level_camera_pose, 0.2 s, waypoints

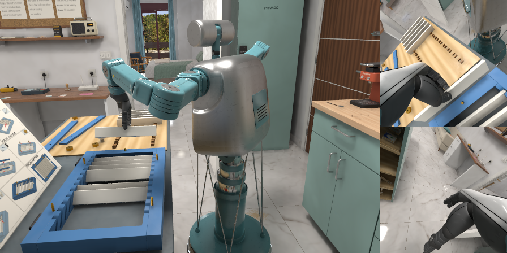R 187 545 1702, 6 100 -4, -84 8 54, 96, tips 15 -12 123, 21 106 124, 4 106 125. L -254 336 977, 3 91 -42, 6 -42 -91, 3, tips 15 -37 124, 21 -55 125, 4 -56 125. Base. Camera 1340, -1 33 94, 100 2 0
R547636675506600496416508554096t500500500i500500500m500500500 L436584494503591458506458409003t500500500i500500500m500500500 B500500500

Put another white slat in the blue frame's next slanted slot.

L437584480504587451505450413000t502487496i500509497m500505498
